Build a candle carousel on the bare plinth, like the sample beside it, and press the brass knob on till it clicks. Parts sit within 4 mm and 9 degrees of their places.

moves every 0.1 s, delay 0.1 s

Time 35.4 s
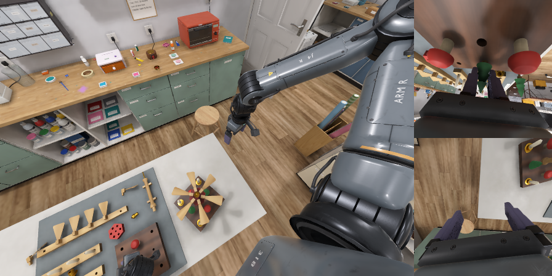C559 R534643340500600500428500431094e591526326 L412698209439578487523502403026e416618139

hold
hold
hold
L502496500
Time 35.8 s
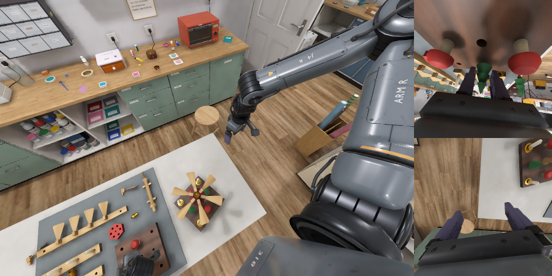C559 R534643340500600500428500431094e591526326 L412698209439578487523502403035e416619139

L506488501
L510479502
L513470503
L503470498499499501500
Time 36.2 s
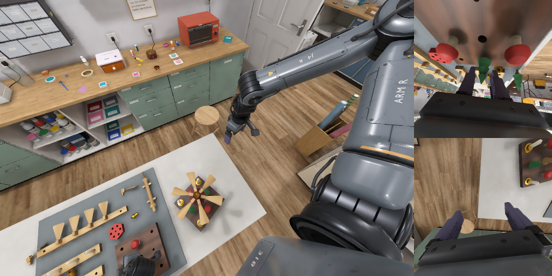C559 R534643340500600500428500431094e591526326 L415691209439578487523502403035e416617138

L479482487499497503500
L460494478498495504500
L454499475498495503500
L454500477499496503500
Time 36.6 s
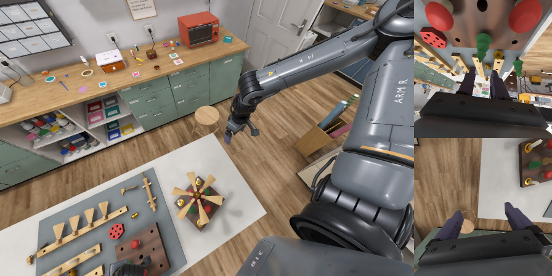C559 R534643340500600500428500431094e591526326 L404684203437576482528501404035e415612134

L454501477499496503500
L453501478499496503500
L454501478499497502500
L454501478499497503500
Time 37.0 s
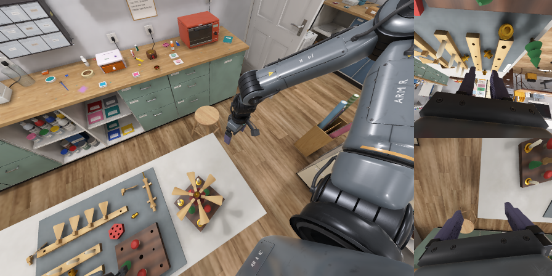C559 R534643340500600500428500431094e591526326 L384685193435573477534501406035e419611125

L454501477498497503500
L453501477498497503500
L453503476499496503500
L454504477499496503500
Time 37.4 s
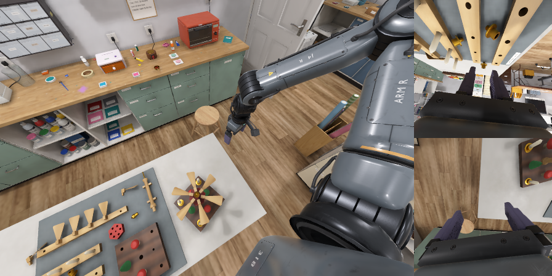C559 R534643340500600500428500431094e591526326 L366685184434570473538500407035e433622122

L454504477499497503500
L456504478499497503500
L460506480499496503500
L466506485499497503500
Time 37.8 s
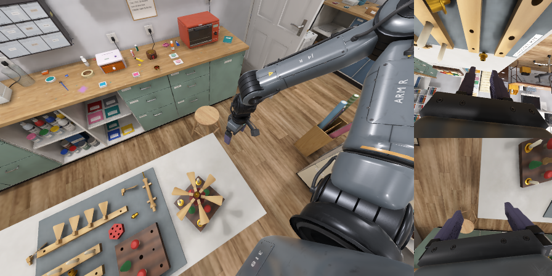C559 R534643340500600500428500431094e591526326 L343687172433567467544500410035e440631127

L476505491499498502500e492501510
L486504495500498501500e493499505
L492502497500499501500e496500503
L497501499
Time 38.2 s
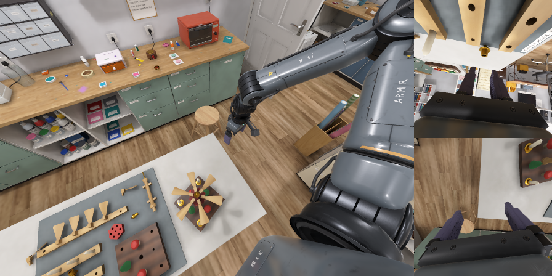C559 R534643340500600500428500431094e591526326 L334689168433565464547500412035e437633132

hold
hold
hold
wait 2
L496507498
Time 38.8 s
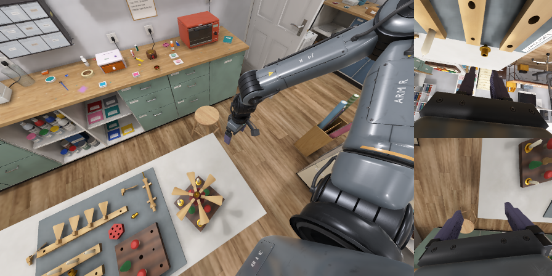C559 R534643340500600500428500431094e591526326 L334689168433564464547500412035e437633133

L491515496
L488520494
L487522493
L488521494
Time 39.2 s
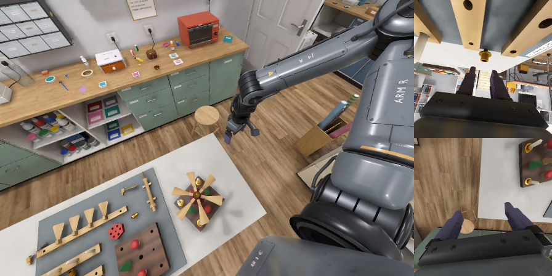C559 R534643340500600500428500431094e591526326 L329696166433564464547500412035e437634136

L489518495
L491514496
L494510496
L496506498
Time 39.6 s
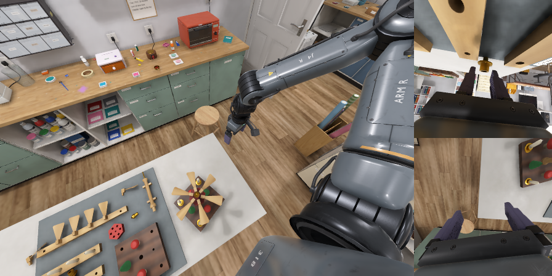C559 R534643340500600500428500431094e591526326 L325703164433564464547500412035e435636142

L498504499
hold
hold
L500500500500500500466
hold
